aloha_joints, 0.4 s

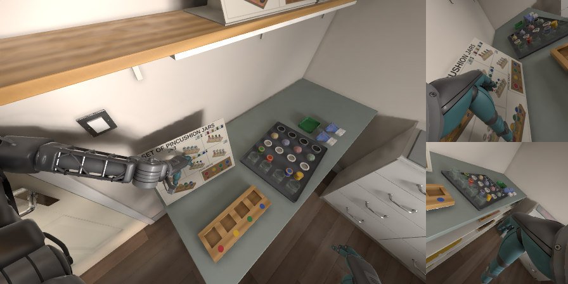R joints -21 24 15 140 26 -83 9, 383 -330 140, 0 0 -100, 100 1 0, 96, tips 15 -12 123, 21 106 124, 4 106 125, -13 107 122. L joints -40 101 14 143 33 -56 81, 393 283 165, 1 1 -100, -100 0 -1, 96, tips 15 12 123, 21 -106 124, 4 -106 125, -13 -107 122. Torso joints 474. Base. Head 30 53. Camera 224 37 751, 53 30 -79, 50 -87 0
[-0.699, 1.759, 0.250, 2.496, 0.572, -0.974, 1.415, 1.00, 0.015, 0.012, 0.123, 0.021, -0.106, 0.124, 0.004, -0.106, 0.125, -0.013, -0.107, 0.122, -0.369, 0.423, 0.264, 2.445, 0.455, -1.445, 0.157, 1.00, 0.015, -0.012, 0.123, 0.021, 0.106, 0.124, 0.004, 0.106, 0.125, -0.013, 0.107, 0.122, 0.474, 0.000, 0.000, 0.000, 0.521, 0.917]

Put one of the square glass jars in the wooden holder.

[-0.698, 1.760, 0.250, 2.494, 0.575, -0.974, 1.415, 1.00, 0.015, 0.012, 0.123, 0.021, -0.106, 0.124, 0.004, -0.106, 0.125, -0.014, -0.107, 0.122, -0.368, 0.423, 0.263, 2.445, 0.455, -1.445, 0.157, 1.00, 0.015, -0.012, 0.123, 0.021, 0.106, 0.124, 0.004, 0.106, 0.125, -0.013, 0.107, 0.122, 0.474, 0.007, -0.004, 0.022, 0.521, 0.917]
